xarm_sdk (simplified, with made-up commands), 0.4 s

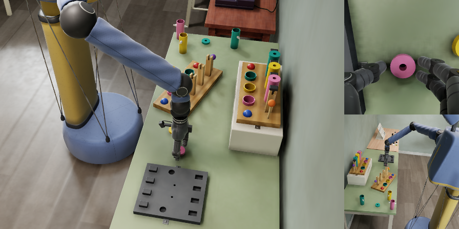R 715 -637 27, 1 0 -100, -6 100 0, 58, tips 0 -41 177, 15 40 178, -15 40 178. Base. Camera 998 -1731 1353, -20 68 -70, 96 28 1
arm.set_servo_cartesian([715.0, -636.6, 27.1, 179.9, 0.3, -176.5])
arm.set_gripper_position(324)
arm.move_thumb(0.0, -41.0, 177.0)
arm.move_index(15.2, 39.6, 178.2)
arm.move_middle(-15.2, 39.5, 178.3)
base.move(0.0, 0.0, 0.0)

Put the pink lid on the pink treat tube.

arm.set_servo_cartesian([714.0, -636.4, 23.2, 179.8, 0.5, -176.5])
arm.set_gripper_position(326)
arm.move_thumb(0.0, -41.3, 177.1)
arm.move_index(15.2, 39.8, 178.2)
arm.move_middle(-15.2, 39.7, 178.2)
